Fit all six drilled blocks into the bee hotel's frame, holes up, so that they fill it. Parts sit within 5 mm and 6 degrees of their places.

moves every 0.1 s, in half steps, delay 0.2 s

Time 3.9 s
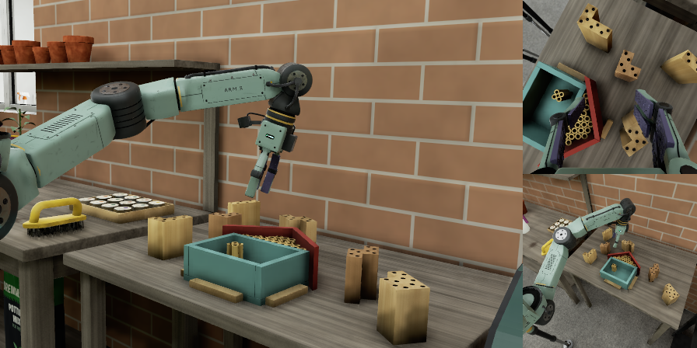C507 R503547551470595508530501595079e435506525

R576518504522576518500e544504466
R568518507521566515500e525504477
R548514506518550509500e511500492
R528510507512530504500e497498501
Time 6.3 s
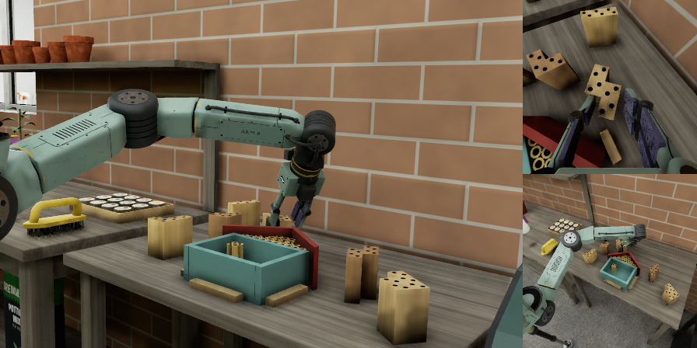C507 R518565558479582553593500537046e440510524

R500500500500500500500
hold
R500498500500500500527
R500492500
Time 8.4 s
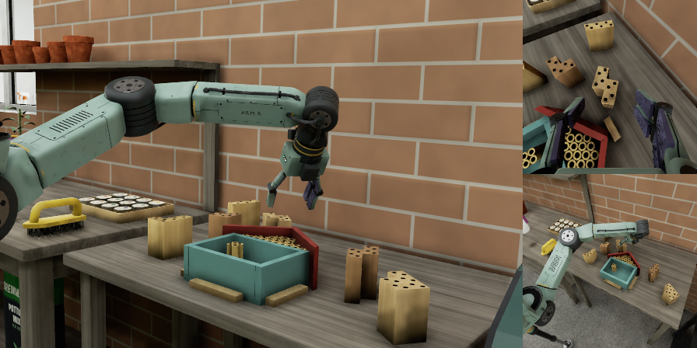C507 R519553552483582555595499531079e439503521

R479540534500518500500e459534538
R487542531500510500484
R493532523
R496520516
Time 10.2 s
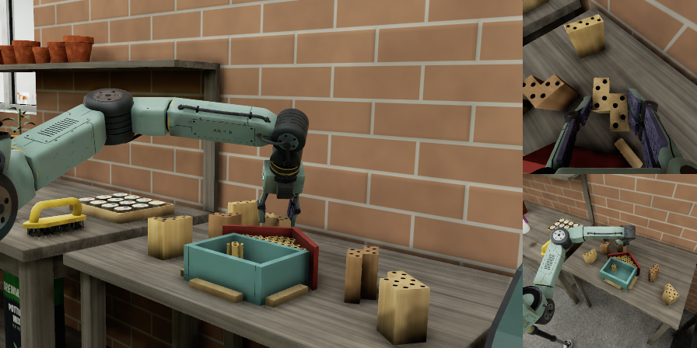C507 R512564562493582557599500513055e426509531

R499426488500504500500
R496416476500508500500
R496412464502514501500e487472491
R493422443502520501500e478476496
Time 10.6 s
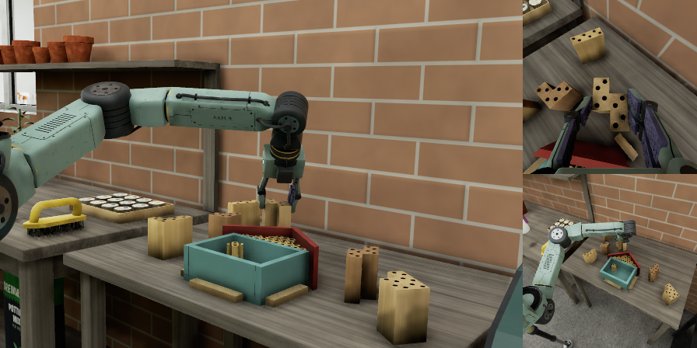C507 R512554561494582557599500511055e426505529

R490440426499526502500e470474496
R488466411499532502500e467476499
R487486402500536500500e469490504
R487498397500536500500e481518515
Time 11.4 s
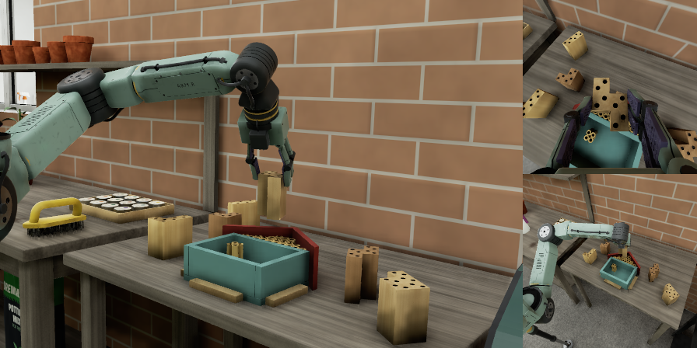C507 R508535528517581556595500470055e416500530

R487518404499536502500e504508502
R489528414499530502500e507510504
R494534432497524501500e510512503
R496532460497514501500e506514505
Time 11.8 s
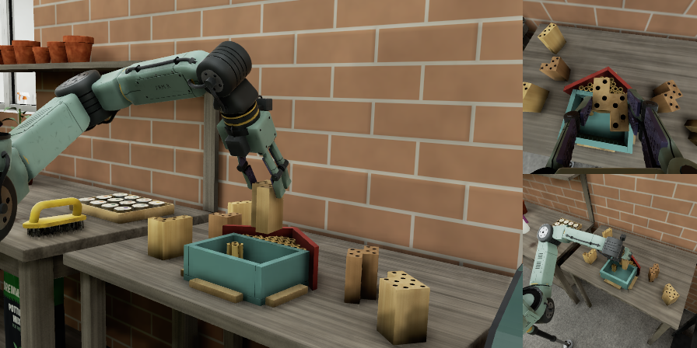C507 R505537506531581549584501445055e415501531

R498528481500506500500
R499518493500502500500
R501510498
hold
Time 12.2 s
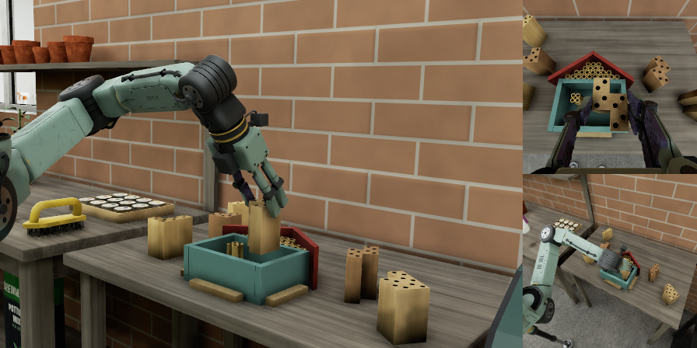C507 R504544496537582545577501436055e417504532

hold
hold
R499502502498500499500
R498506504
R499512502
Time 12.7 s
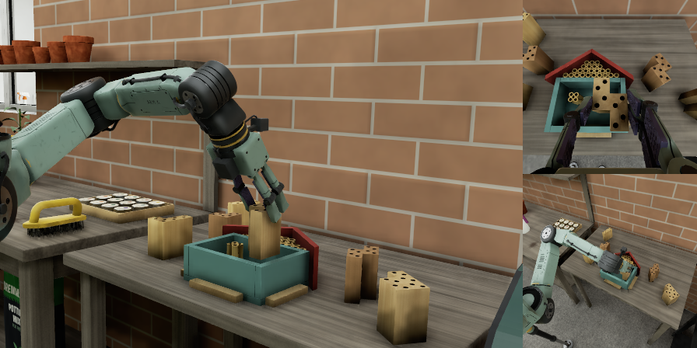C507 R504545496537582544577500436055e417504532

R500518500
R501524498
R500530500
R499540497
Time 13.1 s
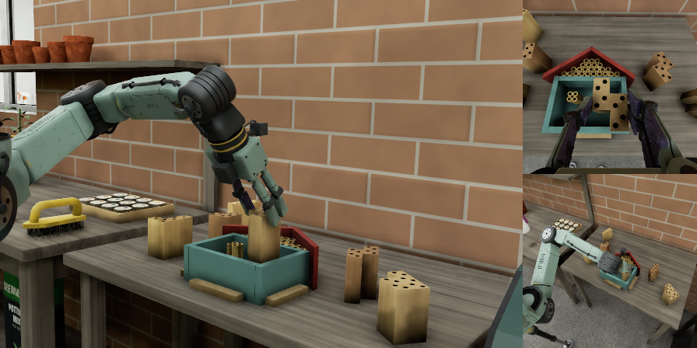C507 R504548496537582544577500436055e417506533

R499546497
R501542498500502500500
R501534498e500510504
R499522497
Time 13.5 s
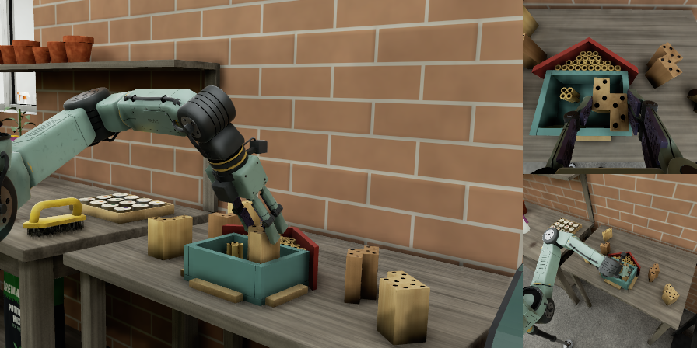C507 R504556496537582544577500436055e418510534

R500510500
hold
hold
R500500500500500500500
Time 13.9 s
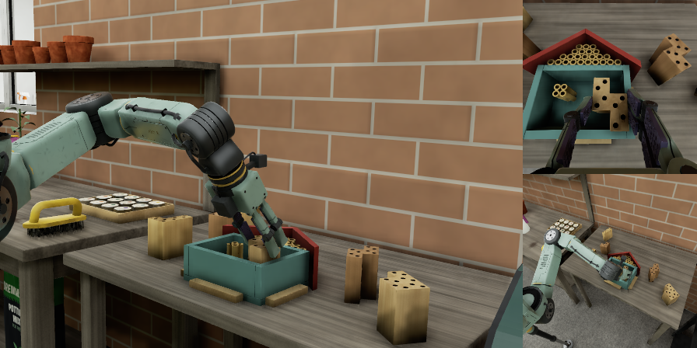C507 R504561496538582544576500435055e418511534

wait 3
R500500500500500500510
R500500500500500500505
hold
hold
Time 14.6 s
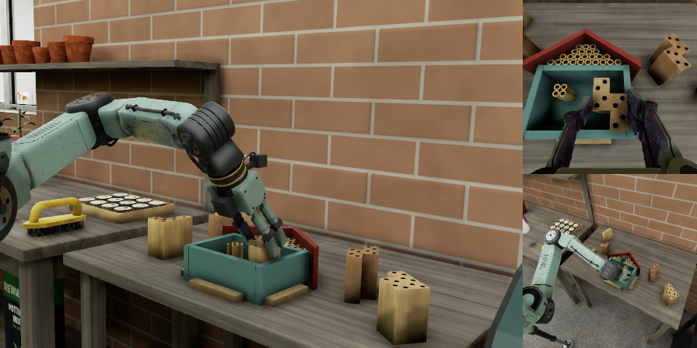C507 R504561496538582544576500435056e418511534

R500496500500500500505
R500486500
R499466502
R497436505
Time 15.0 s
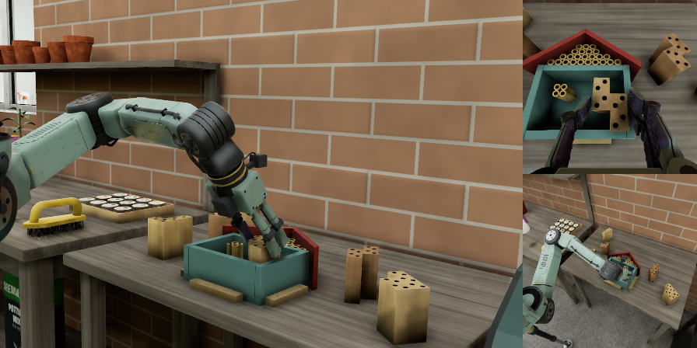C507 R504561496538582544576500435060e418511534

R492426521
R482438554501504498500
R474460583502508496486e414510520
R467482598504508497500
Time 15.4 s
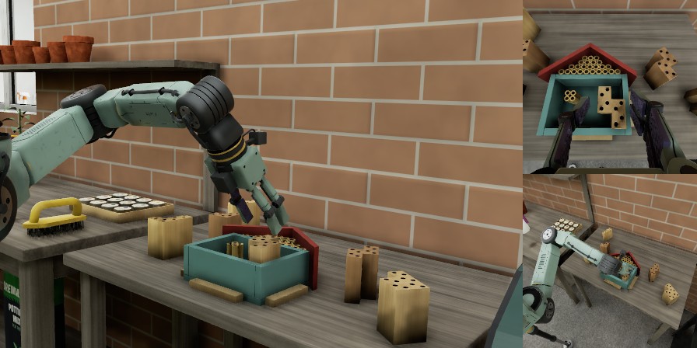C507 R503549498538582544576500435065e415507534

R466498599504508497500
R466504604504508496500
R466502604504508496500e409542508
R465502601504508496500e417538501
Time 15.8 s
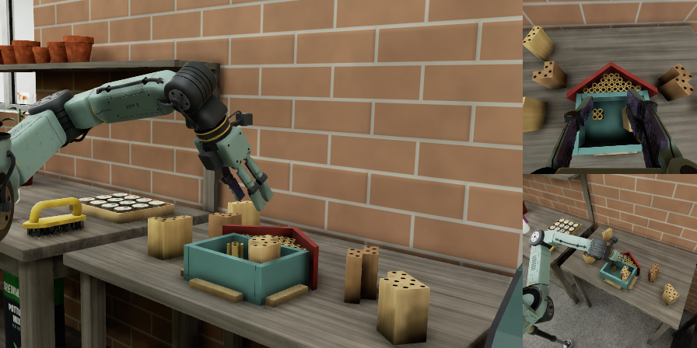C507 R497544517542580543572499431051e396513538

R465502601504508497500
R467504602504508497500
R467504602504508496500
R468504600504508496500e446538491
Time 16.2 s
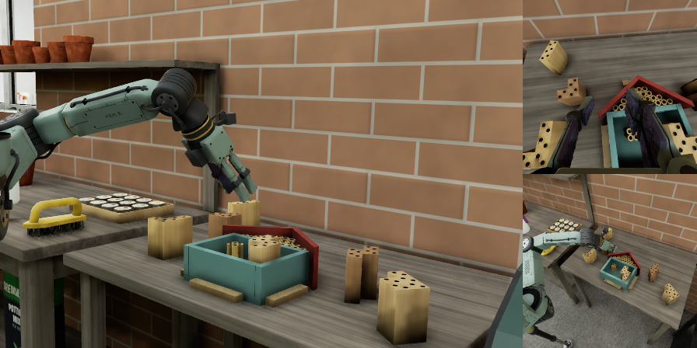C507 R489545539547578542567499426051e377522539

R468506600504508496500e452534489
R471508602504508496500
R472510605504508497500
R476512606504508497500
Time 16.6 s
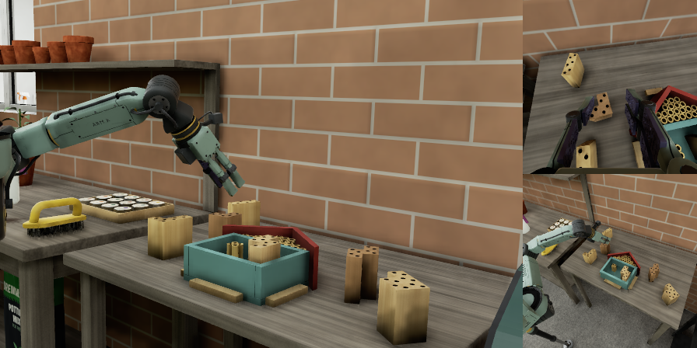C507 R482546561552575541562499422051e366531537

R482518598504508496500
R491524589504506496500e503526504
R499526569e510516503
R507522544501502498500e515514505
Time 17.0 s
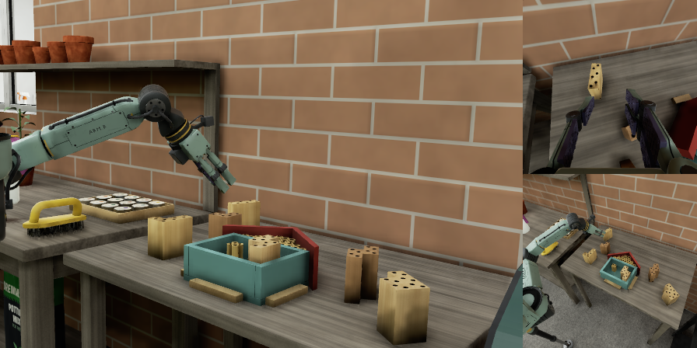C507 R477548584556573539557500418051e363539537

R510516521e510508503
R506510505
hold
hold
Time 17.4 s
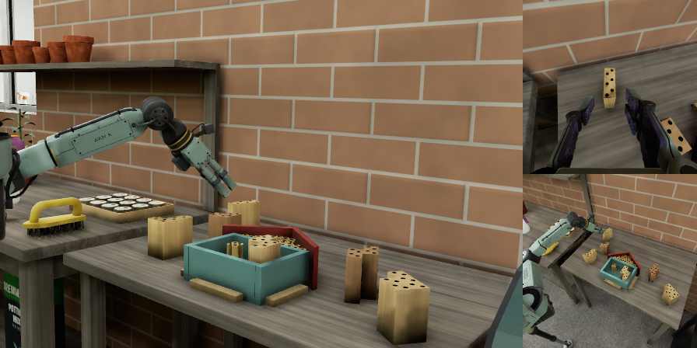C507 R478553595558572538555499417051e365542538

R502500501
R504502502
R509508504502500501500
R520520510
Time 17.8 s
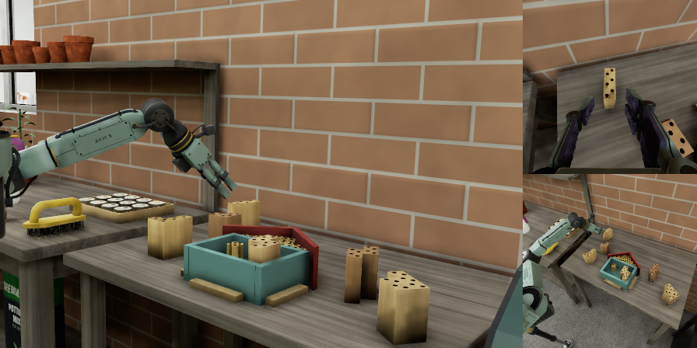C507 R478554595558572538556500417051e365542538

R531534518
R536542522
R533542523
R530536520501498498484
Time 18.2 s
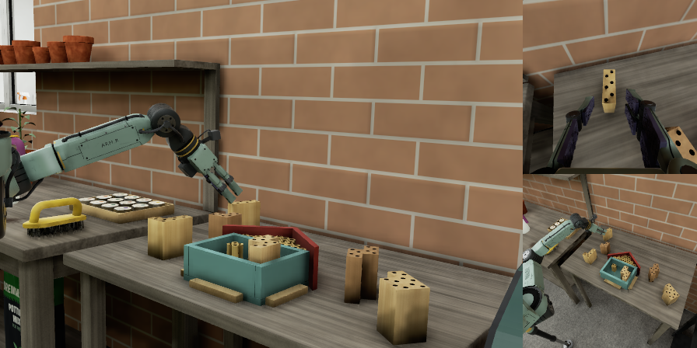C507 R482558597558572539555500417051e369544539

R522526513
R512514508
R504504504
R502502501
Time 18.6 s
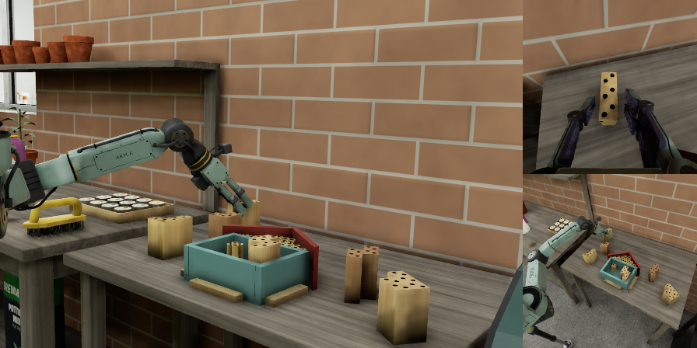C507 R488566601558572539556500417045e375547540

hold
R498500499500500500483
hold
hold
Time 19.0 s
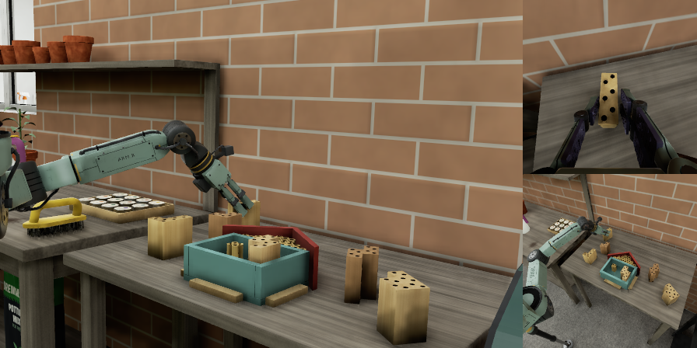C507 R489566602558572539556500417035e375548540

hold
hold
hold
hold
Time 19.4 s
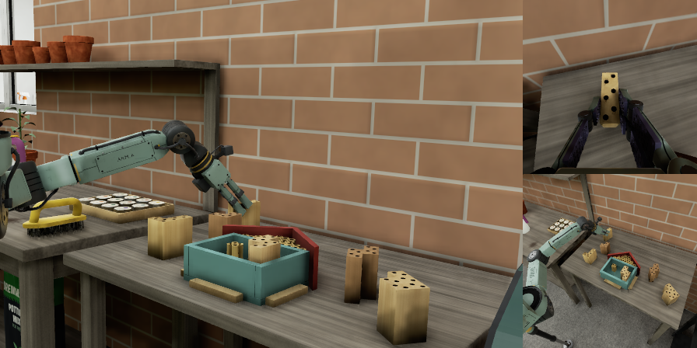C507 R489566602558572539556500417027e375548540

hold
R501486498
R501470498
R500446491
R498426481e501456503
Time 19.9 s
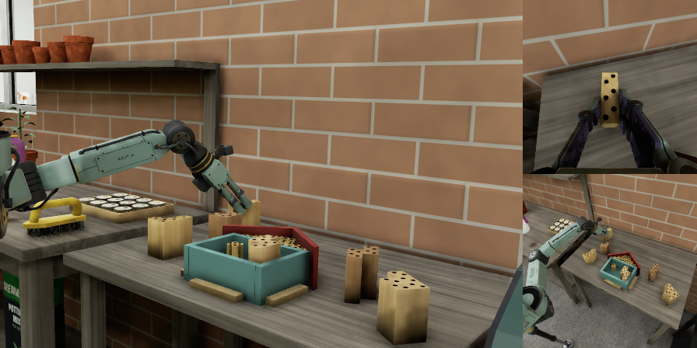C507 R489565602558572539556500417026e375547540

R496418460500496500500e493446501
R495420444500494500500e490446497
R495430426500492500500
R495448412500492500500
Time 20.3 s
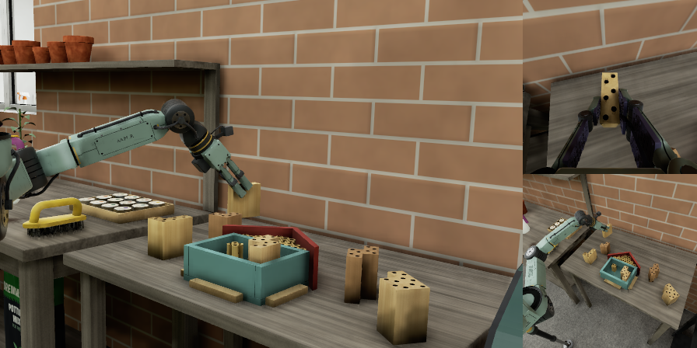C507 R488552597557572540557500418026e375539540

R494464405500492500500
R492476404499492502500
R491484397500490500500
R490492399500490500500e492472494
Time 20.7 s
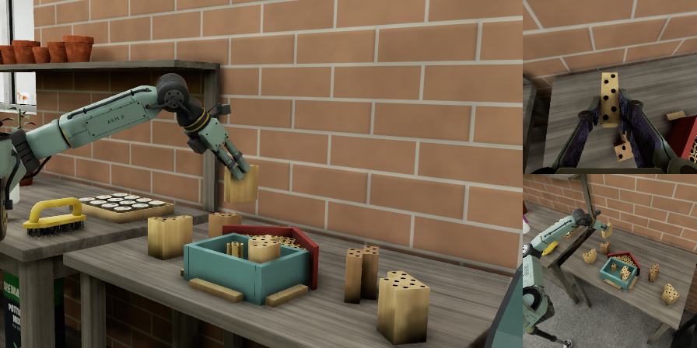C507 R487540579555571544562501422026e371531539

R492498395498490499500e498470495
R493502398497492501500e506472496
R495506399499492502500e514470498
R493508398499490502500
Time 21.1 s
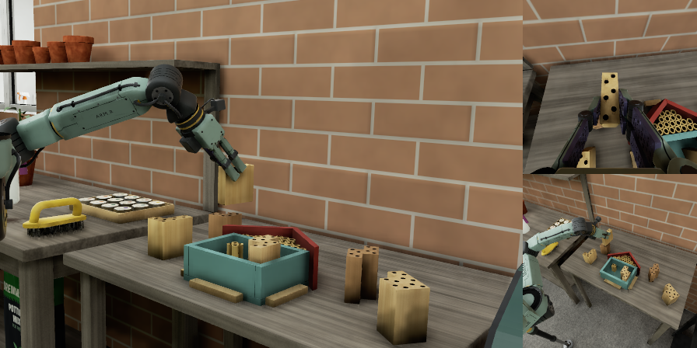C507 R485537557551571548568501426026e370525538

R492510400498490499500
R494516401498492499500
R495524412500492500500
R495530430499494502500
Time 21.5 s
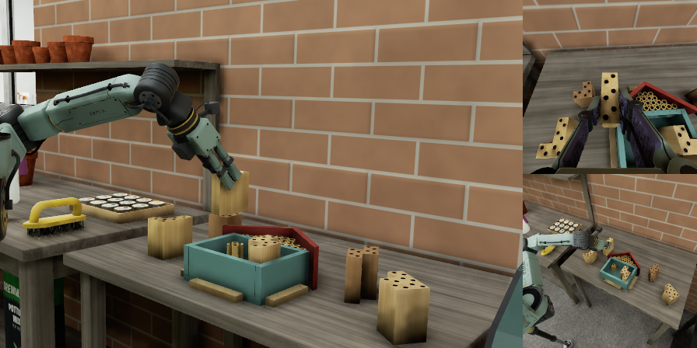C507 R483539535548571551573501431026e374519537

R497530456
R499524479
R501518494
R501510498
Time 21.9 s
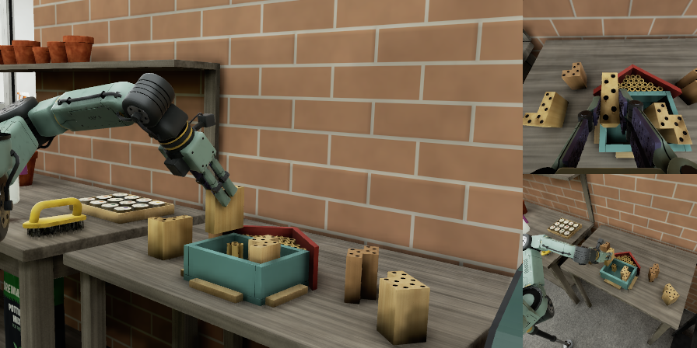C507 R482545520545571553576501435026e381515538

R500504500
hold
R500500500500498500500
hold
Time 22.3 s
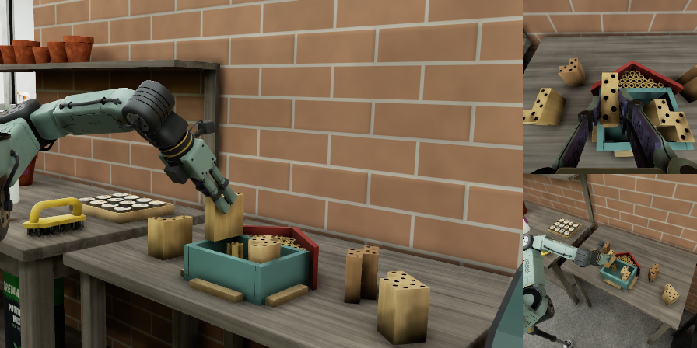C507 R482547519545572553575501434026e381516538

hold
hold
R498500499501500498500
R498504499
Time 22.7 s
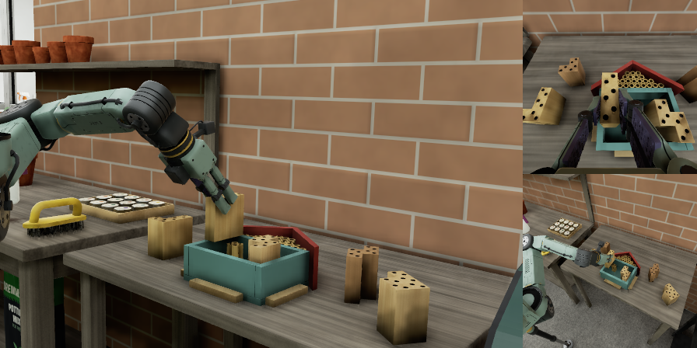C507 R482547519545572553576501435026e382516538

R500508500501498498500
R500510500e498496499
R500510500
R500510500
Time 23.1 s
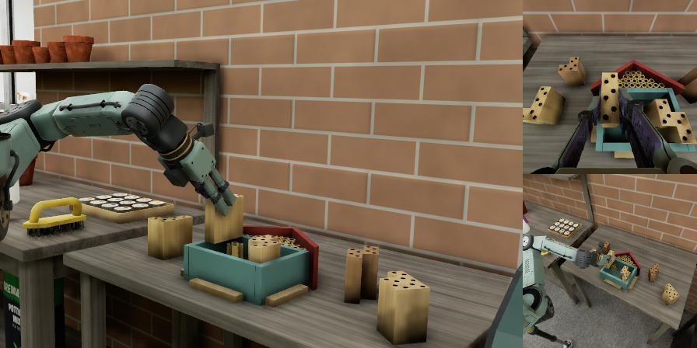C507 R482549519545571554577500436026e382517538

R500508500
hold
hold
R500512500
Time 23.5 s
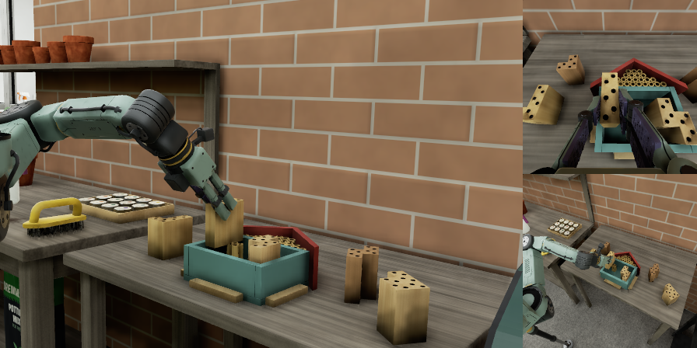C507 R482551519545571554577500436026e381517538

R499528502
R499538502
R499542502
R499540502
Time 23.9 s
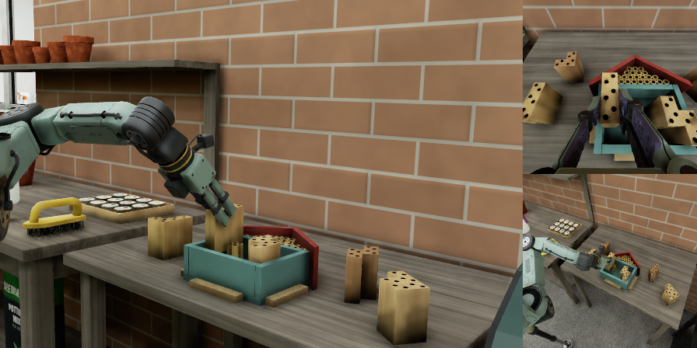C507 R482555520545571554576500436026e381518539

R500534500
R500520500
R500510500
R499504502
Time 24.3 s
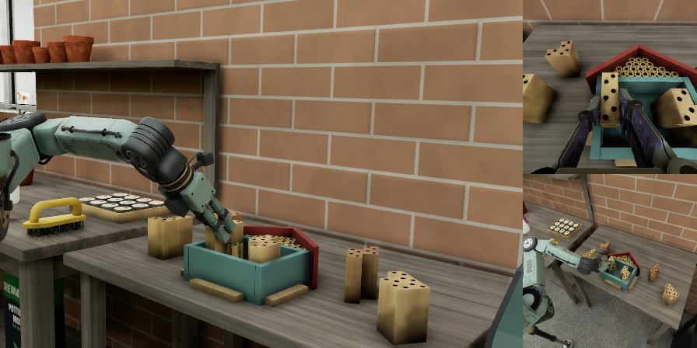C507 R482563520545571554576500436026e381522540

hold
hold
R500500500
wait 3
R500500500500500500510
